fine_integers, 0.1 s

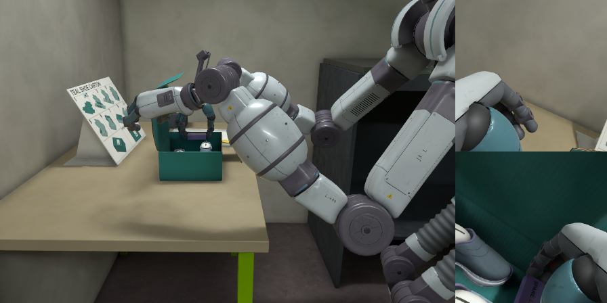R 818 -167 881, 0 -1 -100, 98 22 0, 63, tips 22 15 153, 30 98 155, 6 99 154. L 845 191 1004, 49 -66 -57, -80 -60 0, 44, tips 22 -26 153, 30 -90 155, 5 -91 155. Base. Camera 441 1116 1217, 19 -94 -29, -98 -20 1
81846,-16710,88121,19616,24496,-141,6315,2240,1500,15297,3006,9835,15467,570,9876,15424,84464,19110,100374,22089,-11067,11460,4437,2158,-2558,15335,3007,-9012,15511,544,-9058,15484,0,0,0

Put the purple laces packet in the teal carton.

82077,-16893,84221,19643,24507,-23,4870,2340,2601,15202,2997,9114,15415,575,9466,15360,84476,19082,100378,22088,-11098,11468,4453,2168,-2542,15336,3011,-9007,15514,614,-9018,15476,14,8,3
